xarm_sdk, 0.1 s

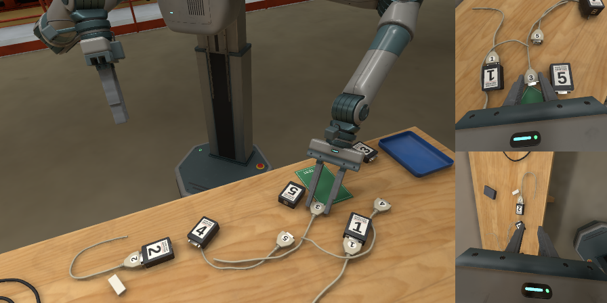R 674 149 285, 28 28 -92, -69 -61 -40, 36. L 536 600 18, 57 -6 -82, -11 -99 0, 38. Camera 1059 636 645, -66 -37 -65, -43 90 -7
right.set_servo_cartesian([673.9, 149.4, 284.7, -156.7, 0.9, -47.9])
right.set_gripper_position(239)
left.set_servo_cartesian([536.1, 600.1, 18.3, -179.9, -34.9, -6.6])
left.set_gripper_position(254)

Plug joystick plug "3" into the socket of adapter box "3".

right.set_servo_cartesian([674.6, 149.3, 284.5, -156.7, 0.9, -47.9])
right.set_gripper_position(199)
left.set_servo_cartesian([535.7, 599.6, 18.8, -180.0, -34.8, -6.6])
left.set_gripper_position(189)
